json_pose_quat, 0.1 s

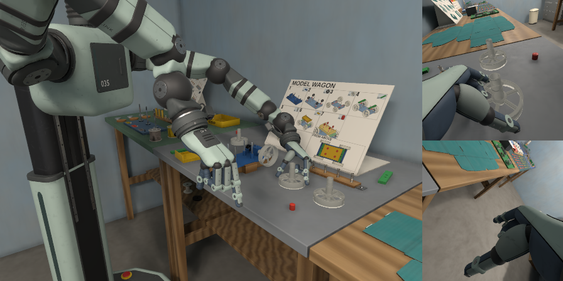R 505 -250 142, 0 -1 -100, 88 -48 0, 60, tips 12 -11 103, 13 86 105, 6 37 62, -9 34 55. L 621 122 19, -25 -55 -80, -91 41 0, 56, tips 13 8 104, 13 -86 105, 5 -36 62, -8 -34 55. Base. Camera 638 -686 374, -30 91 -28, 95 30 -4
{"right": {"position": [0.505, -0.250, 0.142], "rotation": [0.002, 0.860, 0.511, -0.001], "gripper": 0.060, "thumb": [0.012, -0.011, 0.103], "index": [0.013, 0.086, 0.105], "middle": [0.006, 0.037, 0.062], "ring": [-0.009, 0.034, 0.055]}, "left": {"position": [0.621, 0.122, 0.019], "rotation": [0.268, 0.513, -0.797, 0.172], "gripper": 0.056, "thumb": [0.013, 0.008, 0.104], "index": [0.013, -0.086, 0.105], "middle": [0.005, -0.036, 0.062], "ring": [-0.008, -0.034, 0.055]}, "base": [0.000, 0.000, 0.000]}

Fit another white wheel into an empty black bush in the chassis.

{"right": {"thumb": [0.013, -0.011, 0.103], "index": [0.013, 0.088, 0.104], "middle": [0.006, 0.037, 0.061]}, "left": {"position": [0.621, 0.122, 0.018], "gripper": 0.036, "thumb": [0.013, 0.000, 0.104], "index": [0.013, -0.083, 0.105], "middle": [0.006, -0.036, 0.062]}}
